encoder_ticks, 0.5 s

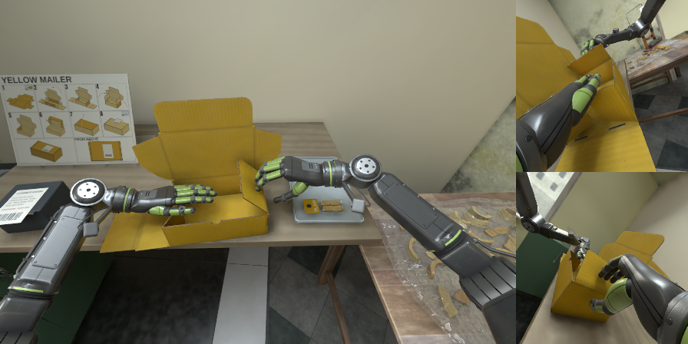R joints 45 41 -43 96 122 -51 -61, 481 -53 959, 9 67 -73, 12 72 68, 48, tips 15 14 124, 21 76 125, 4 78 125, -13 78 122, -28 79 109. L joints 29 36 -16 87 103 -81 -58, 468 165 873, -3 -51 -86, -22 84 -49, 28, tips 51 -105 74, 27 -143 97, 4 -153 102, -17 -145 97, -40 -123 86. Torso joints 377. Base. Head -3 41. Camera 105 -5 1355, 75 -4 -66, -5 -100 0
2557,2519,1556,3139,3435,1473,1352,48,15,14,124,21,76,125,4,78,125,-13,78,122,-28,79,109,2380,2452,1869,3038,3219,1127,1384,28,51,-105,74,27,-143,97,4,-153,102,-17,-145,97,-40,-123,86,377,0,0,2048,2012,2514

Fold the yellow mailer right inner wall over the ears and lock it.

2738,2452,1410,3046,3309,1349,1414,42,15,16,124,21,78,125,4,76,125,-13,77,122,-28,79,109,2380,2450,1866,3032,3217,1125,1383,29,50,-105,74,27,-144,96,4,-153,102,-17,-145,98,-40,-122,86,377,0,0,2048,2013,2512
